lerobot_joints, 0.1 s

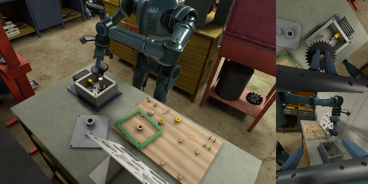R joints -1 43 34 135 -59 82 -57, 307 -213 346, 26 93 -25, 90 -14 41, 110. L joints 91 31 -81 96 -92 85 24, 503 70 248, 17 -20 -97, -66 -75 4, 13. Torso joints 476. Base. Camera 869 782 800, -49 -54 -69, -76 65 3
{"right_j1.pos": -1.2, "right_j2.pos": 42.9, "right_j3.pos": 34.4, "right_j4.pos": 135.2, "right_j5.pos": -59.3, "right_j6.pos": 82.2, "right_j7.pos": -57.0, "right_grip.pos": 100, "left_j1.pos": 91.0, "left_j2.pos": 31.0, "left_j3.pos": -80.9, "left_j4.pos": 96.2, "left_j5.pos": -92.4, "left_j6.pos": 84.9, "left_j7.pos": 24.1, "left_grip.pos": 12, "t1.pos": 475.7, "forward.pos": 0.0, "left.pos": 0.0, "turn_left.pos": 0.0}

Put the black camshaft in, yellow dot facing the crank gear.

{"right_j1.pos": -1.1, "right_j2.pos": 43.0, "right_j3.pos": 34.4, "right_j4.pos": 135.2, "right_j5.pos": -59.2, "right_j6.pos": 82.2, "right_j7.pos": -56.9, "right_grip.pos": 100, "left_j1.pos": 90.8, "left_j2.pos": 26.4, "left_j3.pos": -79.7, "left_j4.pos": 92.8, "left_j5.pos": -90.8, "left_j6.pos": 83.7, "left_j7.pos": 16.0, "left_grip.pos": 8, "t1.pos": 475.4, "forward.pos": 0.0, "left.pos": 0.0, "turn_left.pos": 0.0}
